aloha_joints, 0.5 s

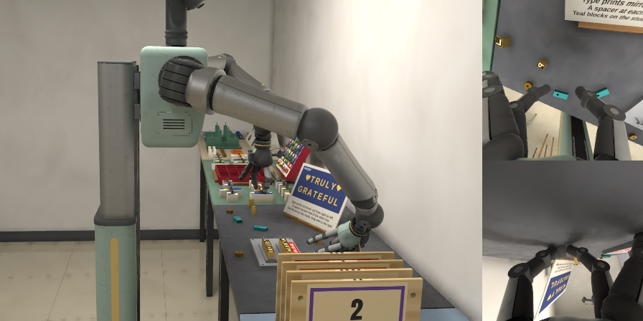R joints 77 27 -126 70 -11 35 -36, 560 -45 17, -8 73 -68, -100 -9 2, 13, tips 0 -17 145, 23 103 128, 0 13 147, -23 102 129. L joints 104 66 -128 129 -70 -11 -97, 359 338 120, -2 5 -100, 40 -91 -5, 39, tips 0 30 145, 23 -100 132, 0 -27 146, -23 -101 131. Torso joints 809. Base. Camera 52 -1687 611, 11 98 -19, 99 -11 2
[1.816, 1.160, -2.230, 2.251, -1.221, -0.200, -1.697, 0.31, 0.000, 0.030, 0.145, 0.023, -0.100, 0.132, 0.000, -0.027, 0.146, -0.023, -0.101, 0.131, 1.336, 0.475, -2.195, 1.219, -0.189, 0.611, -0.621, 0.10, 0.000, -0.017, 0.145, 0.023, 0.103, 0.128, 0.000, 0.013, 0.147, -0.023, 0.102, 0.129, 0.809, 0.000, 0.000, 0.000]

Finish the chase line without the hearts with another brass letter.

[1.751, 1.294, -2.166, 2.149, -1.228, -0.151, -0.852, 0.31, 0.000, 0.029, 0.145, 0.023, -0.102, 0.130, 0.000, -0.027, 0.147, -0.023, -0.103, 0.128, 1.411, 0.516, -2.187, 1.321, -0.236, 0.579, -0.599, 0.32, 0.000, -0.031, 0.145, 0.023, 0.103, 0.128, 0.000, 0.027, 0.147, -0.023, 0.103, 0.129, 0.811, 0.000, 0.000, 0.000]
